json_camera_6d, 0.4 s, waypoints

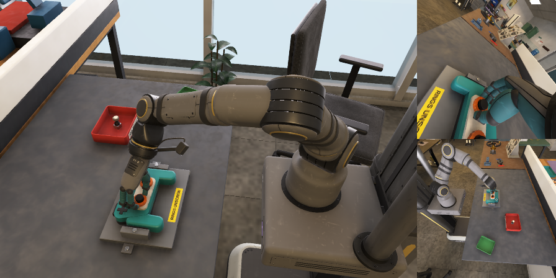R -163 140 742, -1 71 70, -54 59 -60, 26, tips 12 19 104, 20 58 105, 5 56 105. Base. Camera 1560, 1 -72 -70
{"arm": {"position": [-0.163, 0.140, 0.742], "rotation": [0.843, 0.385, -0.376, -0.539, 0.590, -0.602], "gripper": 0.026, "thumb": [0.012, 0.019, 0.104], "index": [0.020, 0.058, 0.105], "middle": [0.005, 0.056, 0.105]}, "base": [0.000, 0.000, 0.000]}

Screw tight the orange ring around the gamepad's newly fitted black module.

{"arm": {"position": [-0.161, 0.140, 0.742], "rotation": [-0.128, 0.693, -0.710, -0.992, -0.095, 0.087], "gripper": 0.011, "thumb": [0.015, 0.040, 0.098], "index": [0.019, 0.050, 0.103], "middle": [0.005, 0.049, 0.102]}, "base": [0.000, 0.000, 0.000]}
